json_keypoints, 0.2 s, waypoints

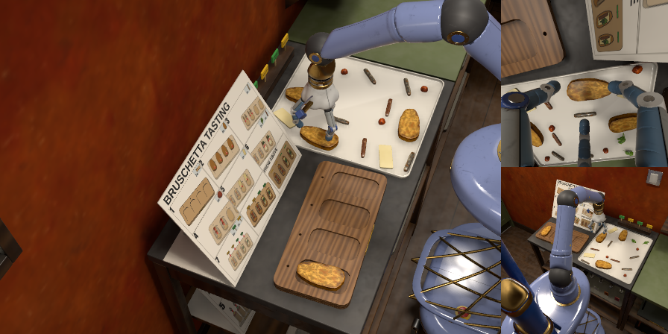R 570 89 93, 1 1 -100, 77 -64 0, 81, tips 0 -49 146, 42 24 146, -42 24 146. Base. Camera 186 1116 1309, 31 -54 -78, -90 -43 -7
{"arm": {"points": [569.9, 88.5, 213.3, 531.6, 121.3, 93.3, 609.4, 57.1, 93.3], "thumb": [0.0, -49.1, 146.4], "index": [41.6, 24.1, 146.4], "middle": [-41.8, 24.1, 146.3]}, "base": [0.0, 0.0, 0.000]}

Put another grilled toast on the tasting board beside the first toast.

{"arm": {"points": [576.1, 73.5, 214.0, 537.4, 105.5, 93.8, 616.8, 42.6, 94.2], "thumb": [0.0, -48.9, 146.4], "index": [41.9, 24.2, 146.4], "middle": [-42.0, 24.3, 146.3]}, "base": [0.1, 0.0, 0.000]}
